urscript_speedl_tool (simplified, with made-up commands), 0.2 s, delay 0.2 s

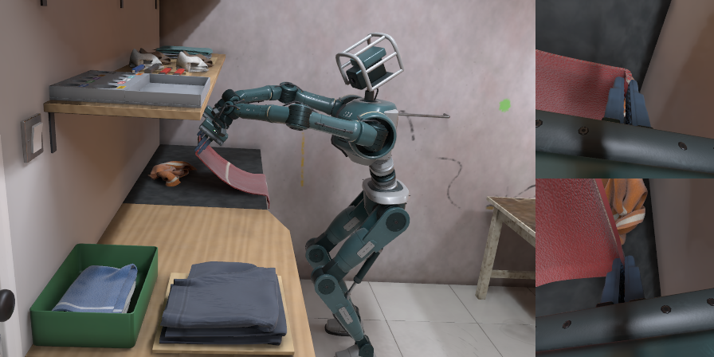R -262 525 2189, -60 80 -3, -80 -60 -4, 3. L -241 533 1955, -60 80 -2, -80 -60 -3, 5. Base. Camera 1516, 2 31 95, 100 -6 0

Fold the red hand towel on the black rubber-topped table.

right: speedl(in_tool([-0.019, -0.152, -0.153, 0.08, 0.00, 0.00]), a=5)
right: rq_move(255)
left: speedl(in_tool([-0.021, -0.147, -0.131, 0.06, 0.00, 0.01]), a=5)
left: rq_move(239)
set_base([0.000, 0.000, 0.00])
